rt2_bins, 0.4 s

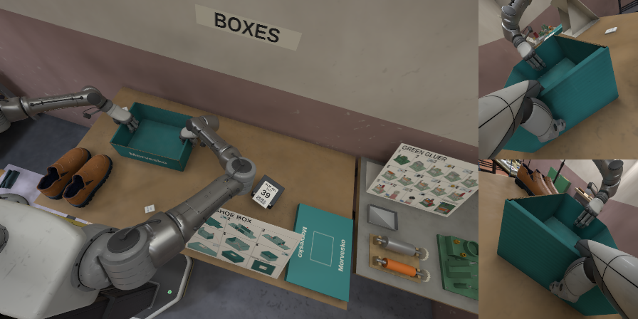R 627 -141 48, 0 -1 -100, -3 100 -1, 5, tips 16 36 134, 26 57 136, 6 57 134, -11 57 132. L 624 187 56, 1 -1 -100, -1 100 -1, 3, tips 17 -42 132, 25 -61 135, 6 -62 134, -12 -63 131. Base. Camera 97 -447 1062, 46 3 -89, 23 -97 9

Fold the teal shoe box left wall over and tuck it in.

0 128 128 128 128 128 128 255 128 128 128 128 128 128 128 128 128 128 128 128 130 128 122 129 128 126 241 126 152 140 131 109 137 129 119 132 128 125 129 128 128 128
